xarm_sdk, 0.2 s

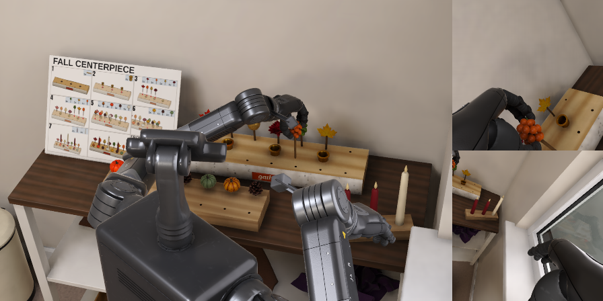R 187 -262 460, 0 0 -100, 100 0 0, 96, tips 15 -12 123, 21 106 124, 4 106 125, -13 107 122, -28 104 102. L 622 259 212, 28 3 -96, -96 -10 -28, 30, tips 15 -23 124, 24 -68 125, 6 -69 125, -10 -43 56, -22 -42 51. Base. Camera -560 -802 1446, 51 58 -63, 72 -69 -6
right.set_servo_cartesian([187.3, -262.1, 459.6, 179.9, -0.1, 90.0])
right.set_gripper_position(850)
right.move_thumb(15.0, -12.1, 123.1)
right.move_index(21.1, 105.7, 124.2)
right.move_middle(3.9, 106.3, 125.3)
right.move_ring(-12.5, 106.7, 121.6)
right.move_little(-28.2, 104.4, 102.2)
left.set_servo_cartesian([621.9, 258.9, 212.3, -163.7, 0.0, -84.3])
left.set_gripper_position(264)
left.move_thumb(15.0, -23.4, 124.2)
left.move_index(24.1, -67.8, 125.3)
left.move_middle(6.4, -68.7, 125.2)
left.move_ring(-9.9, -43.4, 55.7)
left.move_little(-21.7, -41.5, 50.7)
base.move(0.0, 0.0, 0.0)

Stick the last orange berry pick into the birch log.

right.set_servo_cartesian([187.6, -262.3, 459.5, 180.0, -0.1, 90.0])
right.move_thumb(14.9, -12.0, 123.1)
right.move_index(21.1, 105.6, 124.3)
right.move_ring(-12.6, 106.7, 121.6)
left.set_servo_cartesian([680.1, 239.8, 210.9, -163.0, -0.1, -84.2])
left.set_gripper_position(135)
left.move_thumb(16.8, -38.2, 120.5)
left.move_index(23.1, -60.8, 123.7)
left.move_middle(6.1, -62.0, 123.2)
left.move_ring(-10.0, -43.7, 55.5)
left.move_little(-21.4, -41.5, 50.8)
base.move(0.0, 0.2, 0.0)
